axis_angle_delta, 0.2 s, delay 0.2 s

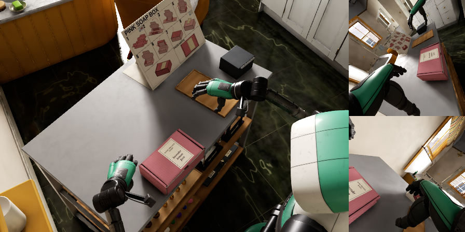R 550 -199 941, 36 8 -93, 91 21 37, 79, tips 15 -1 124, 21 94 125, 4 94 125, -13 94 121, -27 95 107. L 576 191 926, 16 -13 -98, -46 87 -19, 96, tips 15 13 123, 21 -106 124, 4 -106 125, -12 -106 121, -28 -104 102. Base. Camera 172 475 1904, 36 -47 -81, -80 -60 -1

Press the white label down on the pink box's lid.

done
